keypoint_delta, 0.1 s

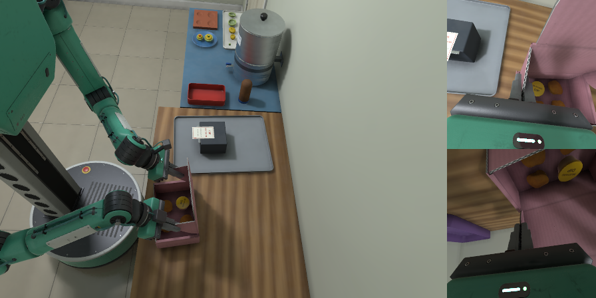R -68 892 275, 70 71 -1, 2 0 100, 3. L -71 900 468, 69 72 3, 3 1 -100, 3. Base. Camera 1043, 8 84 54, 100 -9 0

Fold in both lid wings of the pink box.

R473527503527467491528467500 L473527496529468502527469511 B500500500
